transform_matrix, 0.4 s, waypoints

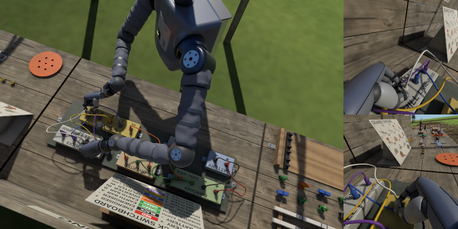R 532 59 75, 47 49 -73, 76 -65 6, 1, tips 15 37 123, 16 59 126, 6 45 63, -10 43 56, -21 42 51. L 583 217 78, 26 -64 -73, -94 -34 -3, 0, tips 18 -36 124, 16 -58 126, 6 -45 63, -10 -43 56, -22 -42 51. Base. Camera 378 626 1081, -23 -37 -90, -93 36 9
right matrix: 0.448 0.759 0.472 0.532 0.585 -0.648 0.488 0.059 0.677 0.058 -0.734 0.075; gripper: 0.001; thumb: 0.015 0.037 0.123; index: 0.016 0.059 0.126; middle: 0.006 0.045 0.063; ring: -0.010 0.043 0.056; little: -0.021 0.042 0.051
left matrix: 0.229 -0.939 0.258 0.583 -0.689 -0.344 -0.638 0.217 0.688 -0.032 -0.725 0.078; gripper: 0.000; thumb: 0.018 -0.036 0.124; index: 0.016 -0.058 0.126; middle: 0.006 -0.045 0.063; ring: -0.010 -0.043 0.056; little: -0.022 -0.042 0.051
base: 0.000 0.000 0.000

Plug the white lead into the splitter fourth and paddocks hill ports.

right matrix: 0.452 0.760 0.468 0.533 0.587 -0.648 0.485 0.059 0.672 0.055 -0.739 0.071; gripper: 0.000; thumb: 0.020 0.070 0.106; index: 0.024 0.021 0.104
left matrix: 0.255 -0.940 0.226 0.580 -0.677 -0.341 -0.652 0.216 0.690 0.013 -0.724 0.057; thumb: 0.020 -0.072 0.105; index: 0.023 -0.022 0.105
